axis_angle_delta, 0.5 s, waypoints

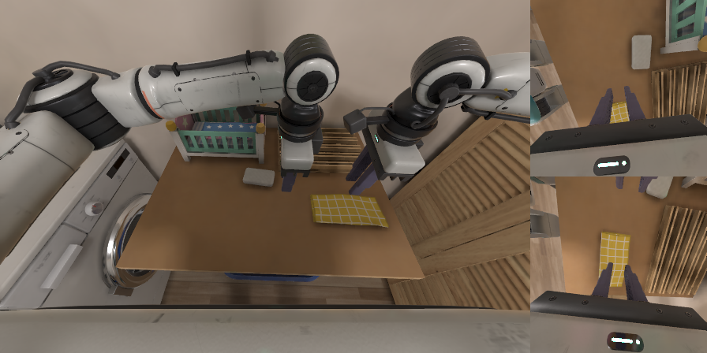R 395 -216 116, 9 0 -100, 99 -6 9, 28. L 404 -53 116, 9 0 -100, 99 -5 9, 28. Base. Head 0 52. Camera 145 0 465, 62 0 -79, 0 -100 0

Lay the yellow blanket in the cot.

right position: -5.4 -10.1 -7.7; rotation: -0.05 0.98 -0.20 2.4
left position: -5.2 -10.0 -7.7; rotation: 0.00 0.99 -0.17 2.4
